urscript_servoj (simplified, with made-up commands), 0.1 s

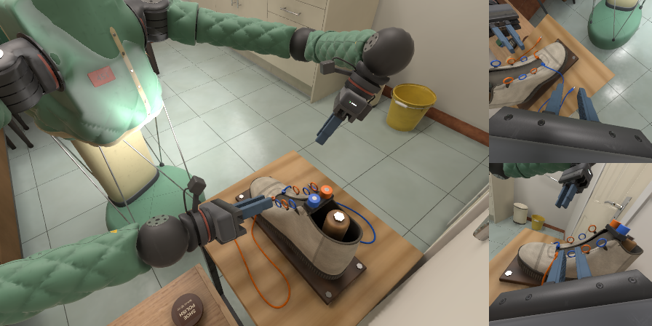R joints 83 62 -93 120 -38 5 -98, 745 -117 118, 44 88 -17, 76 -27 59, 18. L joints 75 35 -58 93 -73 102 -108, 779 93 159, -31 -40 -86, -24 91 -34, 28. Torso joints 496. Camera 905 -392 582, -40 55 -73, 83 56 -4
right: servoj([1.4402, 1.0805, -1.6308, 2.0935, -0.6663, 0.0904, -1.7027])
right: rq_move(213)
left: servoj([1.3020, 0.6055, -1.0205, 1.6279, -1.2720, 1.7783, -1.8813])
left: rq_move(191)
set_torso([0.496])

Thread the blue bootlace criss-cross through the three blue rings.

right: servoj([1.4470, 1.0807, -1.6356, 2.0940, -0.6661, 0.0901, -1.6993])
left: servoj([1.3393, 0.5786, -1.1067, 1.6179, -1.3598, 1.7763, -2.0149])
set_torso([0.494])
